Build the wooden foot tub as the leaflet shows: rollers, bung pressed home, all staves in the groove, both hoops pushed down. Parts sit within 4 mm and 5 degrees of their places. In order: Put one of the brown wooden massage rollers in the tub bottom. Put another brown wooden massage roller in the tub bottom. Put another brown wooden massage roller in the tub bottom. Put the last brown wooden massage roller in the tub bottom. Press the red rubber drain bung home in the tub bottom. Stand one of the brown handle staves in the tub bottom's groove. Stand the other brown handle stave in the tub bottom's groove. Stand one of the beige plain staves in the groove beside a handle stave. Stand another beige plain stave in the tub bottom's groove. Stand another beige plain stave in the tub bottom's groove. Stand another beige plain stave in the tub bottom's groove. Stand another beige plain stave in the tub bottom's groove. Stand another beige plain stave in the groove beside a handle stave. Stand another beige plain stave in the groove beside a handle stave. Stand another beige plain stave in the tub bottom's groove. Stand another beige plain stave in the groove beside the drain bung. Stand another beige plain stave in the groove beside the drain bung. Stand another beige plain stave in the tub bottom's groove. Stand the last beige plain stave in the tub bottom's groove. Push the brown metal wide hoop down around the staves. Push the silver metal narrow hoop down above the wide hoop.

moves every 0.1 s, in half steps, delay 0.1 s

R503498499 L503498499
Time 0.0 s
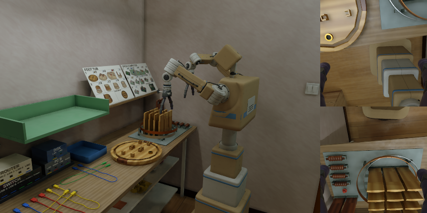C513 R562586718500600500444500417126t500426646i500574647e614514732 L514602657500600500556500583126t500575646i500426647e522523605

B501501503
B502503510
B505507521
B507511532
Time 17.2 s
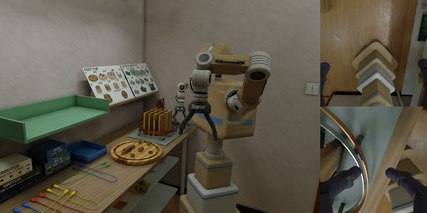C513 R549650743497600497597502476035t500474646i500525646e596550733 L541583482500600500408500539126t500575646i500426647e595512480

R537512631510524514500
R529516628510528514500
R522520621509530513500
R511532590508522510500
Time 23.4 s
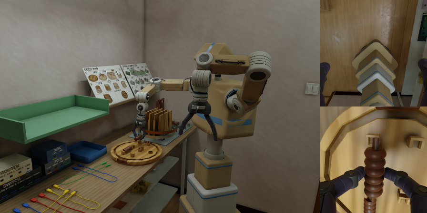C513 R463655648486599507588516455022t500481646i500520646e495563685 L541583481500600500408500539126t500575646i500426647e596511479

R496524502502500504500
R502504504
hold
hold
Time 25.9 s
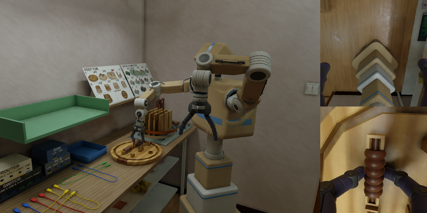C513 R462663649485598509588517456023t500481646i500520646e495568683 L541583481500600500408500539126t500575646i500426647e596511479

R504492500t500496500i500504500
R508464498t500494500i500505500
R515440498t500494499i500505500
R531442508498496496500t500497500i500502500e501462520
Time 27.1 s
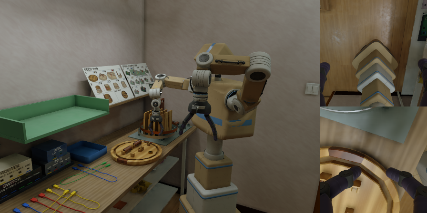C513 R502650669504600503598497479036t500474646i500526646e509557713 L541583481500600500408500539126t500575646i500426647e595512480

R593496600495488492500
R588496604494488494500
R581496607494490498500
R577498606496492500500
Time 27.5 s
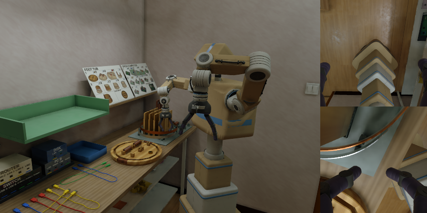C513 R518649687507600500599493486036t500474646i500526646e528560730 L541583482500600500408500539126t500575646i500426647e595512480

R577500609494492501500e681508547 Le494498501
R574500611494494501500e673476523
R570498616495494504500e650444499
R565498620495494504500e625434487
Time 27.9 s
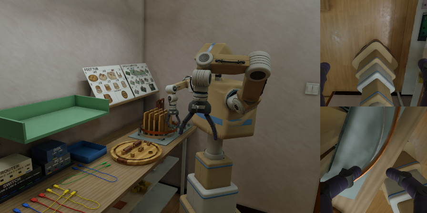C513 R535650713505600494600494492036t500474646i500526646e573558740 L541583482500600500408500539126t500575646i500426647e595511480

R563496621496494507500e598446477
R562498623496496507500e586468477
R563500621496498507500
R559502619496500507500
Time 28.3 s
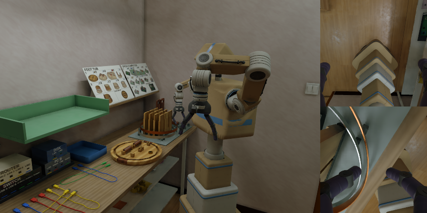C513 R547650738501599490600498495036t500474646i500526646e590550736 L541583482500600500408500539126t500575646i500426647e595511480

R557502622497502508500
R547502623499508509500
R537504624501514510500
R517506618505522510500e464530515
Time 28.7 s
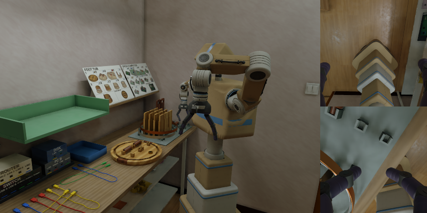C513 R557650764495599487599504489036t500474646i500526646e589550736 L541583482500600500408500539126t500575646i500426647e595511480

R494510606512532510500
R462514585518544509500
R439518565522550510500
R440530545520544506500
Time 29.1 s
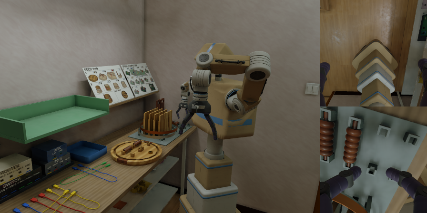C513 R551654783486599500592513463036t500474646i500526646e582558739 L541583482500600500408500539126t500575646i500426647e595511480

R457540527515528503500e482548503
R474530512509514501500
hold
hold
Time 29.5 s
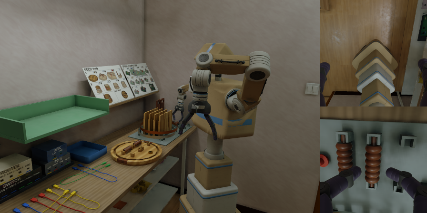C513 R545660788485599508586517452036t500474646i500526646e580565739 L541583482500600500408500539126t500575646i500426647e595511480

R501496498
hold
hold
hold
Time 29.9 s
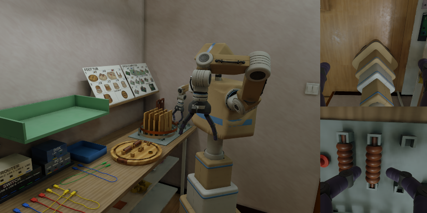C513 R545660788485599509586517452036t500474646i500526646e580565739 L541583482500600500408500539126t500575646i500426647e595511480

hold
R502496497
R502496494
hold
hold
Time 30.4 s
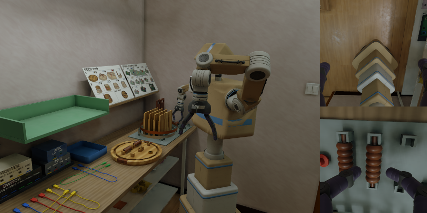C513 R545660787485599509586517452036t500474646i500526646e580564739 L541583482500600500408500539126t500575646i500426647e595511480

hold
R501506498
R498516499
R496528500
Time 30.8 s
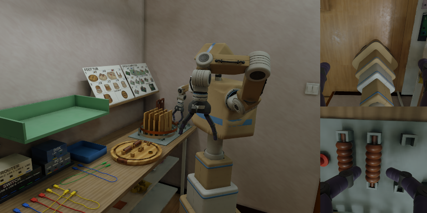C513 R545661787485598509586517452036t500474646i500526646e579566739 L541583482500600500408500539126t500575646i500426647e595511480

R494534501
R497532501
R499522502
R500510500
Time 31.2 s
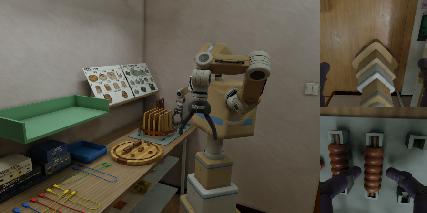C513 R544668787485599509586517452036t500474646i500526646e575570739 L541583482500600500408500539126t500575646i500426647e595511480

hold
hold
hold
Rt500505500i500496500
hold
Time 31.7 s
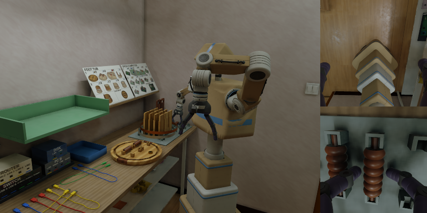C513 R543669788485599509586517452035t500474646i500526646e575571739 L541583482500600500408500539126t500575646i500426647e595511480

Rt500506500i500496500
Rt500505500i500496500
Rt500506500i500496500
Rt500503499i500497499
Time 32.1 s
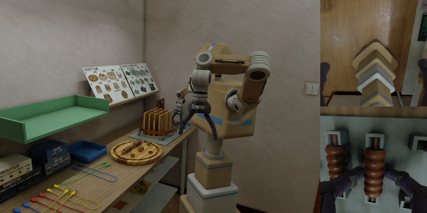C513 R543669788485598509586517452026t500479647i500522646e575571739 L541583482500600500408500539126t500575646i500426647e595511480

Rt500509496i500489496
Rt500514494i500481493
R504492498t500516493i500479491
R505464496t500516494i500478492
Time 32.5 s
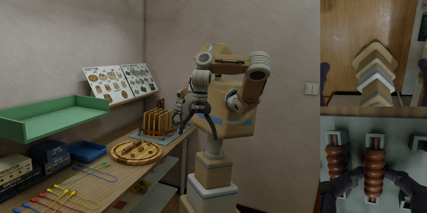C513 R543669788485598509586517452022t500481646i500520646e575570739 L541583482500600500408500539126t500575646i500426647e595511480

R506436490497500501500i500479492
R511434464496500500500
R517446437493500500500e564468489
R522456410491498499500e578478479
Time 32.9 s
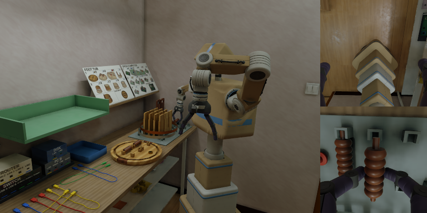C513 R545659783486599507586516451022t500482646i500520646e585562738 L541583482500600500408500539126t500575646i500426647e595511480

R527460387488498500500
R523466372487498499500
R513470368486498496500
R495474371485496493500e521476490
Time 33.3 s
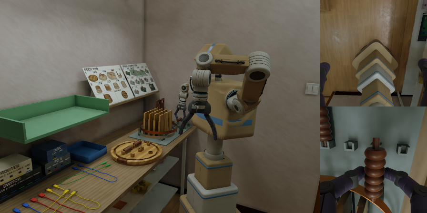C513 R549651760487599501587512451022t500482646i500520646e600558732 L541583482500600500408500539126t500575646i500426647e595512480

R480480368485494490500e491476503
R465486369486494489500
R457490370486494489500
R449490375487494487500e410488533
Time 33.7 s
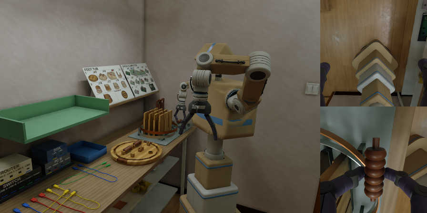C513 R546648736493600493588503453022t500482646i500520646e598555733 L541583482500600500408500539126t500575646i500426647e595511480

R445494374485494486500
R441496374487492487500
R438498382489494488500
R436498385492494490500
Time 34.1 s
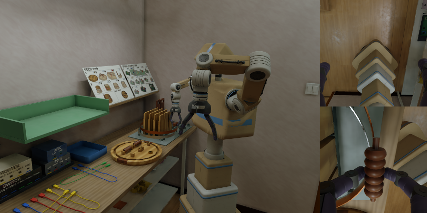C513 R533647708504599485590490458022t500482646i500520646e569556740 L541583482500600500408500539126t500575646i500426647e595511480

R432498383494496491500
R434498384
R433498386499498497500
R431500389502498501500e358520435
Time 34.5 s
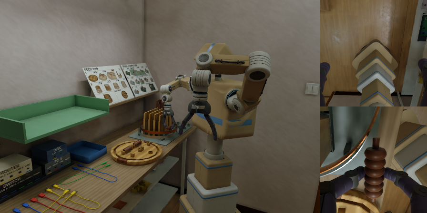C513 R518647684510598482591484461022t500482646i500520646e537562735 L541583482500600500408500539126t500575646i500426647e595511480

R426500389504500505500
R424500392506502509500
R427500391506502509500e386496389
R424502392510504511500e398480378
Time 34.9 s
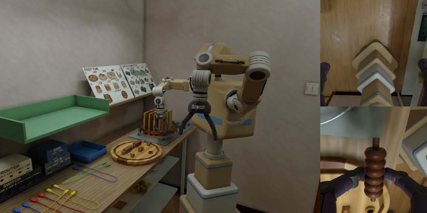C513 R502648661507599486591488460022t500482646i500520646e511563715 L541583482500600500408500539126t500575646i500426647e595511480

R422502393512504515500e411474365
R424502397514504516500e432480361
R424502397514504516500e446482354
R421504397514504516500e464480349
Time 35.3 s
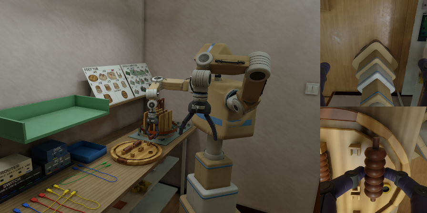C513 R487649641499600494590498457022t500482646i500520646e498560694 L541583481500600500408500539126t500575646i500426647e595511480

R419504396514504519500e482490343
R428506409513502518500e495502359
R441514422510502514500
R462534452506500509500
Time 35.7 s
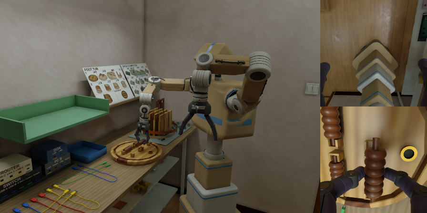C513 R469651618488599505588513455022t500482646i500520646e494558657 L541583481500600500408500539126t500575646i500426647e596511479

R480550475504500505500
R493536496
R501514503
hold
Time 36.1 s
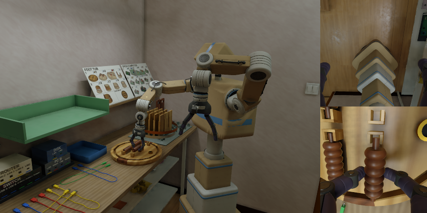C513 R465658613486599508588517455022t500482646i500520646e495563650 L541583481500600500408500539126t500575646i500426647e596511479

R502498504499500502500
hold
hold
hold
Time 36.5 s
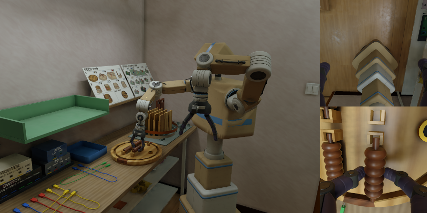C513 R465659613485599508588517455022t500482646i500520646e495563650 L541583481500600500408500539126t500575646i500426647e596511479

hold
R504498505
R503498507
R503498507
hold
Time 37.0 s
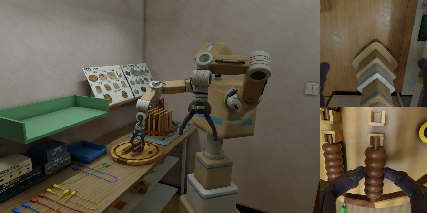C513 R465659614485599508588517455022t500482646i500520646e495563651 L541583481500600500408500539126t500575646i500426647e596511479

hold
R499504502503500499500
R497510501504498498500
R499514502
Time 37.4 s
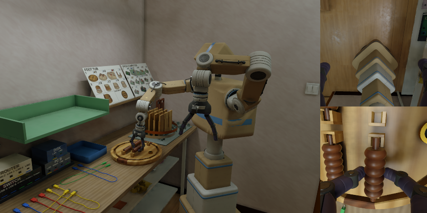C513 R464660614485598509588517456022t500482646i500520646e495564649 L541583481500600500408500539126t500575646i500426647e596511479

R501514503
R502512504
R502508504
R503504502
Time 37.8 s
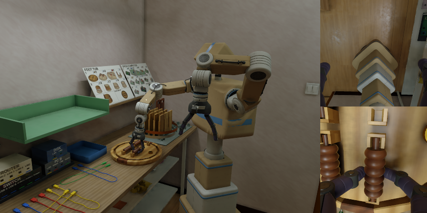C513 R464663614486599509588517456022t500482646i500520646e496566648 L541583481500600500408500539126t500575646i500426647e596511479

hold
hold
R502500504t500512496i500484495
Rt500504499i500494499
R502498504t500499500i500501500
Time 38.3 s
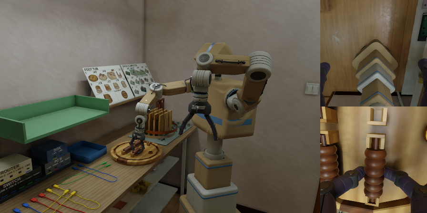C513 R464663614486599509588517456023t500481646i500520646e496567648 L541583481500600500408500539126t500575646i500426647e596511479

R503492502t500497500i500503500
R509464501t500495500i500505500
R515440503
R526444519497500498500t500496500i500501500
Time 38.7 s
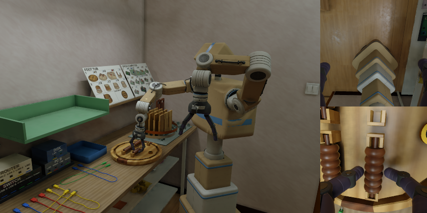C513 R465657613485598509588517456032t500476646i500525646e495563650 L541583481500600500408500539126t500575646i500426647e596511479

R539462544494500494500i500501500
R557480577489500491500
R576488601486500489500
R585492612485500486500e511494650
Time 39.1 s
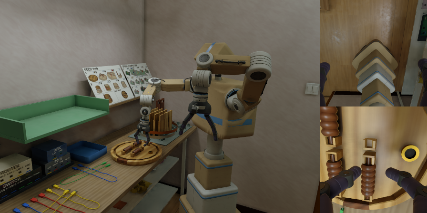C513 R474652624489599504589512456035t500474646i500526646e493559664 L541583481500600500408500539126t500575646i500426647e596511479

R585492612486500484500e529494644
R587492613485500483500e544502647
R586490614484500485500e565506651
R586494614485498486500e580506642
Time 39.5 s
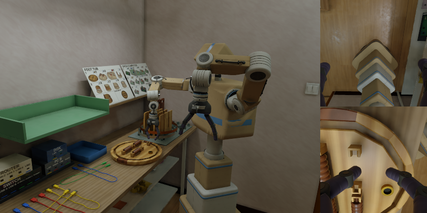C513 R494650649499600491590497456036t500474646i500526646e502559704 L541583481500600500408500539126t500575646i500426647e596511480

R582494612489498488500
R582494612491500487500
R582492612495500490500
R581494614497500493500
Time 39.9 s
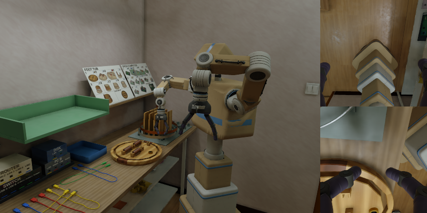C513 R511649673506599484589487457036t500474646i500526646e527561729 L541583482500600500408500539126t500575646i500426647e595511480

R580494613499500494500
R580496613502500494500
R577496613505502496500e638490529 Le496498502
R574496614508502498500e623460515
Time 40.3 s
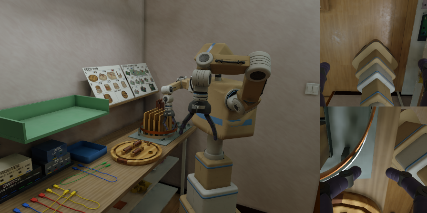C513 R527649696509598483589485456036t500474646i500526646e558562740 L541583482500600500408500539126t500575646i500426647e595511480

R574494619513502501500e607432500
R569496618517502504500e596434490
R566496623518504505500e592452483
R557498622517504504500e578474481
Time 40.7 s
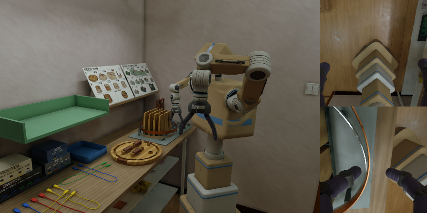C513 R542648721507599493588491453036t500474646i500526646e580550739 L541583482500600500408500539126t500575646i500426647e595511480

R551498628518502505500e562482481
R538502629520502506500e540490485
R523504631520502506500e521496492
R504508631520502506500e496506502
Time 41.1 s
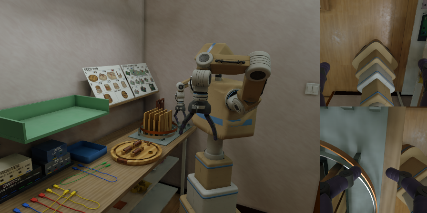C513 R550649748503600505587499451036t500474646i500526646e590548736 L541583482500600500408500539126t500575646i500426647e595511480

R484510632519502507500e476518511
R464512627519502507500
R448514621519502507500
R440514616519500507500
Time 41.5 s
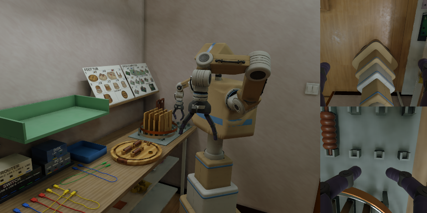C513 R544652776499599517586509450036t500474646i500526646e581551739 L541583482500600500408500539126t500575646i500426647e595511480

R442518605517500506500
R455530578514500504500
R467540548509500504500
R482528521
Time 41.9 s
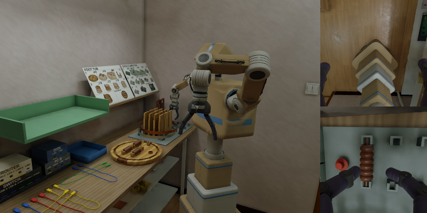C513 R535658793496597525586516451036t500474646i500526646e566558741 L541583482500600500408500539126t500575646i500426647e595511480

hold
hold
R498498496502500501500
hold
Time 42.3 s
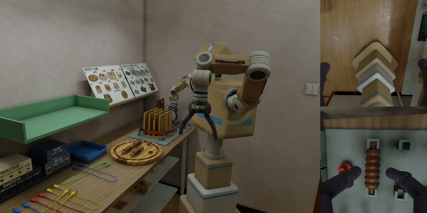C513 R533660794496596526586517452036t500474646i500526646e564559741 L541583482500600500408500539126t500575646i500426647e595511480

R499500497
R498506496e500514500
R497516498e490516501
R496526500e478516498
